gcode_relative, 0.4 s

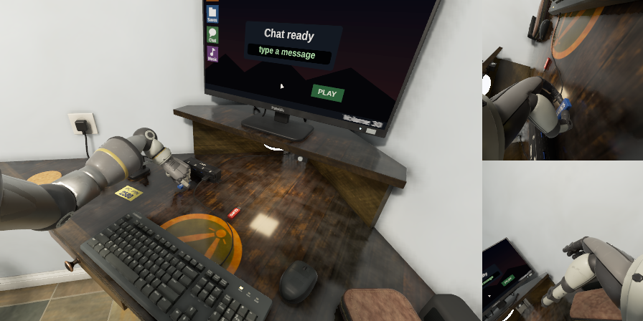R 556 -28 1099, 27 96 -5, 94 -25 22, 81, tips 13 -10 103, 18 89 104, 3 90 105, -11 90 102, -24 88 86. L 379 665 775, 26 26 -93, -71 71 1, 6, tips 14 -25 91, 15 -51 93, 5 -37 52, -8 -35 47, -18 -35 43. Camera 420 -1 1265, 20 84 -50, 98 -20 6

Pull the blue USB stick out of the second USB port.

T1 G91 G1 X0.0 Y-0.1 Z0.0
T2 G91 G1 X0.1 Y-5.2 Z-14.1 A0.0 B0.0 C0.0 S0.0
